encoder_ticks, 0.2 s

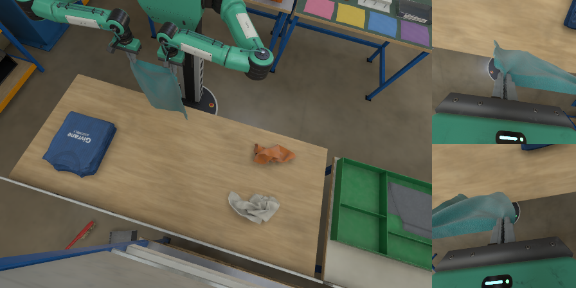R joints 89 37 -86 132 91 -93 95, 396 -102 1255, 0 0 -100, 0 -100 0, 4. L joints 92 37 -89 132 92 -91 95, 396 104 1259, 1 0 -100, 1 -100 0, 4. Torso joints 891. Base. Camera 1047 439 2123, -38 -4 -93, -28 96 8
3058,2464,1067,3545,3086,991,3128,4,3095,2469,1037,3549,3098,1017,3133,4,891,0,0,2048

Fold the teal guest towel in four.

3058,2464,1067,3545,3087,990,3128,5,3095,2469,1037,3549,3098,1017,3132,0,891,0,0,2048
